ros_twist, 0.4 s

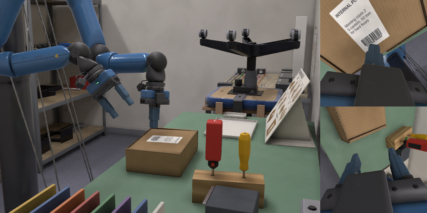R 358 -244 218, 63 -13 -77, 75 -16 64, 60. L 446 -107 127, -4 -17 -98, -84 -53 13, 0. Base. Camera 577 -1421 486, -8 97 -22, 100 8 0

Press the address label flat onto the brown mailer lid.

right_twist: {linear: {x: 0.000, y: 0.000, z: 0.000}, angular: {x: 0.00, y: 0.00, z: 0.00}}
right_gripper: {position: 0.060}
left_twist: {linear: {x: -0.026, y: 0.198, z: 0.086}, angular: {x: 0.01, y: 0.00, z: 0.00}}
left_gripper: {position: 0.060}
cmd_vel: {linear: {x: 0.000, y: 0.000}, angular: {z: 0.000}}
